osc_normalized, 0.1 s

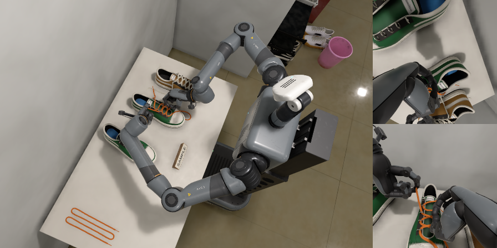R 489 -28 121, 23 43 -87, 95 -31 9, 0, tips 17 39 107, 24 50 108, 6 44 68, -13 41 61. L 579 23 141, 8 -96 -26, 7 -25 97, 0, tips 17 -40 108, 24 -50 109, 6 -45 64, -14 -43 56. Base. Camera 324 526 1452, 3 -35 -93, -92 -38 11

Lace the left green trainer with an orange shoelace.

[0.000, 0.000, 0.000, 0.000, 0.000, 0.000, 1.00, 0.000, 0.000, 0.000, 0.000, 0.000, 0.000, 0.000, 0.000, 0.000, 0.000, 0.000, 0.000, 0.001, -0.022, 0.035, -0.047, -0.127, -0.116, 1.00, 0.000, 0.000, 0.000, 0.000, 0.000, 0.000, 0.000, 0.000, 0.000, 0.000, 0.000, 0.000, 0.000, 0.000, 0.000]
